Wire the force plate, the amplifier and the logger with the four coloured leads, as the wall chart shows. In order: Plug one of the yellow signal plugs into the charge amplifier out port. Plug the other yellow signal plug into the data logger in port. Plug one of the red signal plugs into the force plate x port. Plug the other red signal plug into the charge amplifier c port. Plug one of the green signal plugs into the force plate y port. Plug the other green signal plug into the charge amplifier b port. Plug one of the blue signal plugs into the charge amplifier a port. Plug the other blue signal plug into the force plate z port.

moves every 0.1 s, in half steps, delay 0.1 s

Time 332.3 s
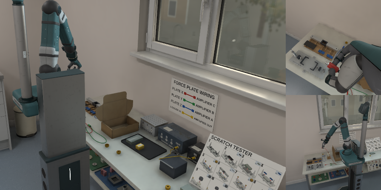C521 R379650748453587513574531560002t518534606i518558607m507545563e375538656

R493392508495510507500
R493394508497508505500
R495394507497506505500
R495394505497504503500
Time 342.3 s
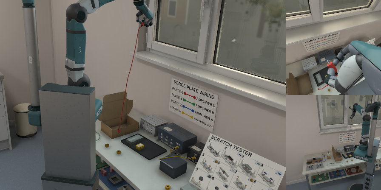C521 R502555667473585545591538483003t519534606i519558607m507545563e424537595

hold
hold
hold
hold
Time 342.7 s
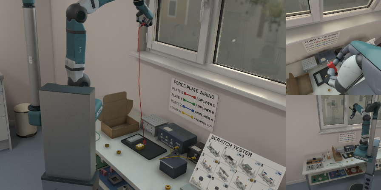C521 R502555667473585545591538483003t519534606i519558607m507545563e424537595

hold
hold
hold
hold
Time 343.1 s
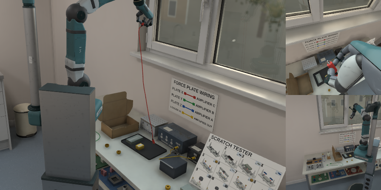C521 R502555667473585545591538483003t519534606i519558607m507545563e424537595

hold
R503500487500504500500
R506500472502508498500
R505498468502508498500
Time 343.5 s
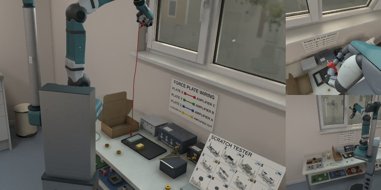C521 R503555664475585546591537480003t519534606i519558607m507545563e422537594

R503498467502508498500
R503500467500508498500
R505500464500508498500
R511500457500512498500
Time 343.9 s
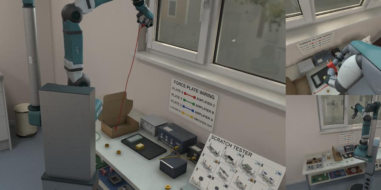C521 R504555657479585549590536475003t519534606i519558607m507545563e418537592

R520500449502514498500
R530500440500518498500t500504499
R539500432500522498500
R548500428500524498500t500505498
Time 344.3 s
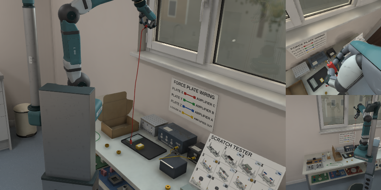C521 R510555645487585552586535463003t519533607i519558607m507545563e415537592

R552500426500524498500t501506497i501494497
R549498430500522498500t501507497
R542500438500518498500t501508497i501493496
R528500451500514498500i501492496
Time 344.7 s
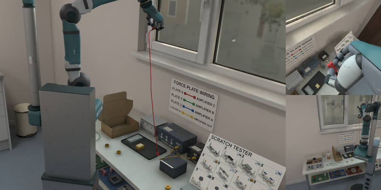C521 R520554632496585553579535450002t519534606i519558607m507545563e417537594

R513500465499510496500
R495500477t500507497i501493496
R483500487500502498500t500504498i501496497
R476500491500500498500t500503499i501496498
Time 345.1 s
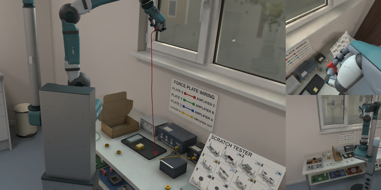C521 R520555627500584554578533447002t519534607i518558607m507545563e415537594

R476502491500500498500
R480502484500504498500
R488502474500506498500
R504502462500512498500
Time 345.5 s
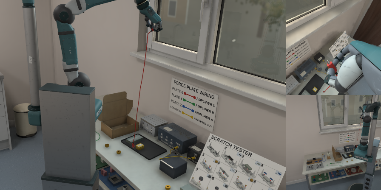C521 R516555624503584554577532445003t519534607i519558608m507545563e409538593

R520504449500516498500
R534504438500518498500
R542506430500520498500t500504498
R546506427500522500500t500505497i501495497
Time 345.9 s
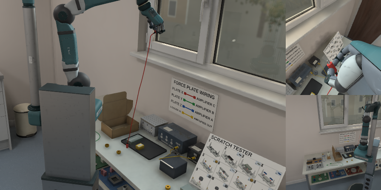C521 R522556611512584553569531435003t519534607i519558608m507545563e411538595

R546506429500520498500t500506497i501494497
R542508436500516498500t500507497i501493496
R533510444498514498500
R523512454500510498500t500508496i501492495
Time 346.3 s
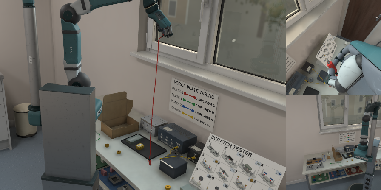C521 R531558598519584551561531427002t519534606i518558607m507545563e418537596

R512514463500510498500
R505516468500508498500t500507497i501493496
R502520471498506498500t500504499i501495498
R501526475498506500500i501496498
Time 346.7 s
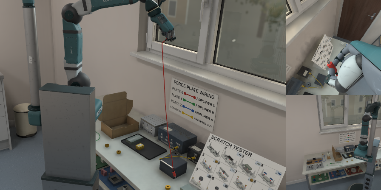C521 R534562592522584550557530423002t518534607i518558607m507545563e418537597

R502526479500506500500
R501516485
hold
hold
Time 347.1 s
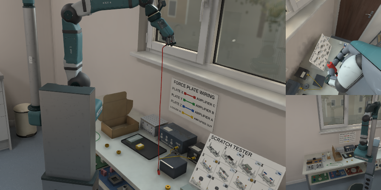C521 R534565589524584549555530422003t518534607i519558608m507545563e417537597

hold
hold
hold
hold
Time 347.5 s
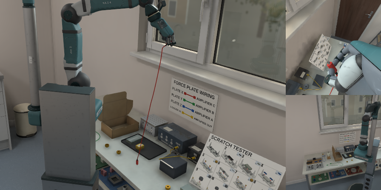C521 R534565589524584549555530422003t518534607i519558608m507545563e417537597

hold
hold
hold
hold
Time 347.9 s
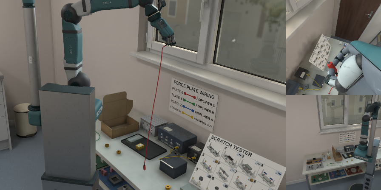C521 R534565589524584549555530422003t518534607i519558608m507545563e417537597

hold
hold
hold
hold
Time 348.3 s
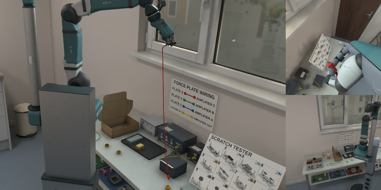C521 R534565589524584549555530422003t518534607i519558608m507545563e417537597

hold
R502500500
hold
R500502500
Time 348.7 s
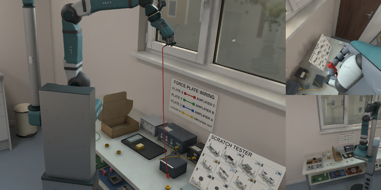C521 R534565589524584549555530422003t518534607i519558608m507545563e418537597

R495502503
R486500511500498502500
R477500515500496502500
R473502518500496500500
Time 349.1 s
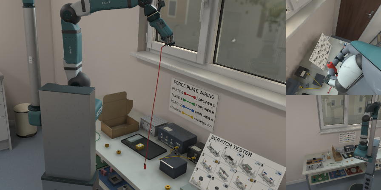C521 R531565590522584549555531423003t518534607i519558608m507545563e415537597

R473502518500496500500
R479500515
R487500507
R503502495
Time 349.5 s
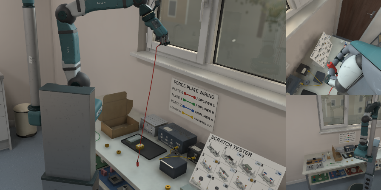C521 R526566593522584550557531424003t518534607i519558608m507545563e410538598

R519502486500502500500
R534502476500506500500
R543502470500506500500
R546502468500506500500
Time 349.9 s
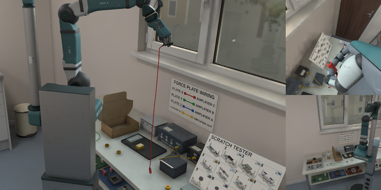C521 R533566589523584549555531422003t518534607i519558608m507545563e417537597

R543502470500506500500
R530502477500504500500
R518500488
R502500498
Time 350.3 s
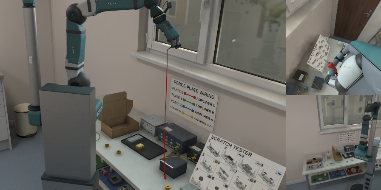C521 R540566584524584548552531420003t518534607i519558608m507545563e424537596

R489502506
R480500512500498500500
R477500515
R479502515500498500500
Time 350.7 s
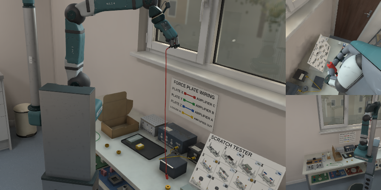C521 R537567586524584549553531421003t518534607i519558608m507545563e420537597

R482502512500498500500
R490502508500498500500
hold
hold
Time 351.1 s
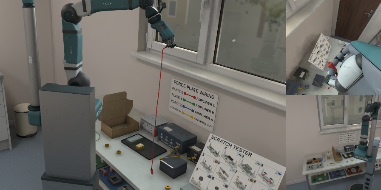C521 R534567588524584549554531422003t518534607i519558608m507545563e418537597

hold
hold
hold
hold
